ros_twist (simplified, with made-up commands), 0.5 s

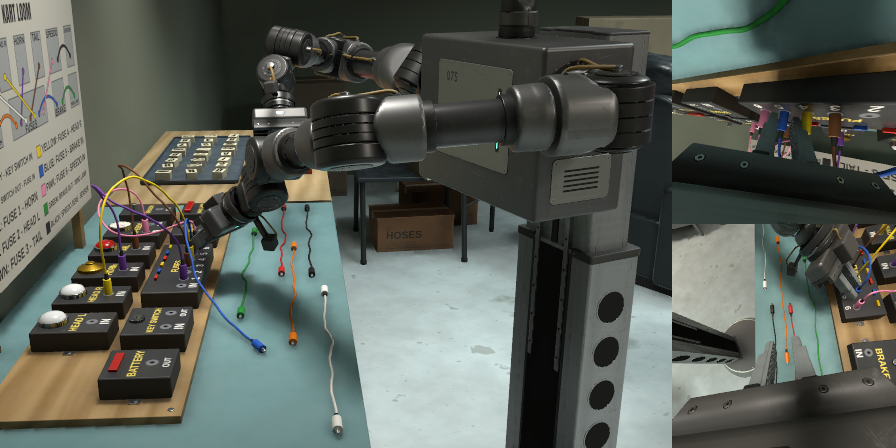R 348 -342 181, 17 62 -77, 96 -27 0, 23. L 554 -266 65, 45 -62 -64, 81 59 0, 19. Base. Camera 884 1103 536, -39 -87 -30, -91 41 -1

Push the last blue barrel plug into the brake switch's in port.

right_twist: {linear: {x: 0.000, y: 0.000, z: 0.000}, angular: {x: 0.00, y: 0.00, z: 0.00}}
right_gripper: {position: 0.023}
left_twist: {linear: {x: -0.056, y: 0.079, z: 0.081}, angular: {x: -0.08, y: 0.12, z: 0.09}}
left_gripper: {position: 0.023}
cmd_vel: {linear: {x: 0.000, y: 0.000}, angular: {z: 0.000}}
